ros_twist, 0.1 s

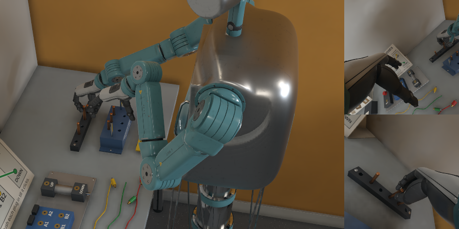R 531 -309 85, 7 0 -100, 100 0 7, 7, tips 15 36 124, 24 59 125, 6 58 125. L 346 -23 351, 0 0 -100, -100 0 0, 96, tips 15 12 123, 21 -106 124, 4 -106 125. Base. Camera 13 1217 1565, 9 -72 -69, -99 -16 4

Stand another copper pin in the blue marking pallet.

right_twist: {linear: {x: 0.000, y: 0.000, z: 0.000}, angular: {x: 0.00, y: 0.00, z: 0.00}}
right_gripper: {position: 0.000}
right_thumb: {thumb_x: 0.000, thumb_y: 0.013, thumb_z: 0.001}
right_index: {index_x: 0.000, index_y: -0.012, index_z: 0.000}
right_middle: {middle_x: 0.000, middle_y: -0.015, middle_z: 0.000}
left_twist: {linear: {x: 0.000, y: 0.000, z: 0.000}, angular: {x: 0.00, y: 0.00, z: 0.00}}
left_gripper: {position: 0.096}
left_thumb: {thumb_x: 0.000, thumb_y: 0.000, thumb_z: 0.000}
left_index: {index_x: 0.000, index_y: 0.000, index_z: 0.000}
left_middle: {middle_x: 0.000, middle_y: 0.000, middle_z: 0.000}
cmd_vel: {linear: {x: 0.000, y: 0.000}, angular: {z: 0.00}}
